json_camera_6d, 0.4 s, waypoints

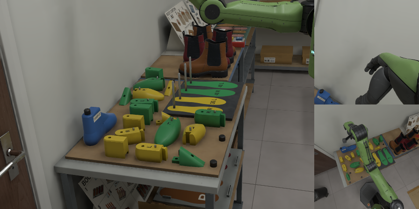R -100 -412 1391, -21 90 37, -95 -28 15, 70, tips 15 4 125, 24 89 126, 6 90 125, -10 40 66. Base. Camera 746, -7 -91 -41
{"arm": {"position": [-0.100, -0.412, 1.391], "rotation": [-0.239, 0.323, -0.916, -0.949, -0.279, 0.149], "gripper": 0.070, "thumb": [0.015, 0.004, 0.125], "index": [0.024, 0.089, 0.126], "middle": [0.006, 0.090, 0.125], "ring": [-0.010, 0.040, 0.066]}, "base": [0.000, 0.000, 0.000]}

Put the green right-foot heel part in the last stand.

{"arm": {"position": [-0.073, -0.288, 1.502], "rotation": [-0.352, 0.407, -0.843, -0.887, -0.434, 0.161], "gripper": 0.071, "thumb": [0.015, 0.004, 0.124], "index": [0.024, 0.089, 0.126], "middle": [0.006, 0.090, 0.125], "ring": [-0.010, 0.041, 0.066]}, "base": [0.000, 0.000, 0.000]}
